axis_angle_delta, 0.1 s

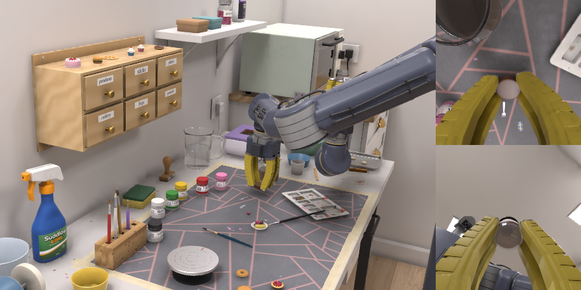R 375 110 370, 0 0 100, 44 90 0, 26. L 574 161 26, 0 0 -100, -99 14 0, 21. Camera 21 1597 664, 42 -85 -32, -89 -45 5

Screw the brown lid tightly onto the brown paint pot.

right position: 0.0 0.0 0.0; gripper: 1.5
left position: 0.0 0.0 4.4; rotation: 0.18 0.98 0.05 0.2; gripper: 1.2
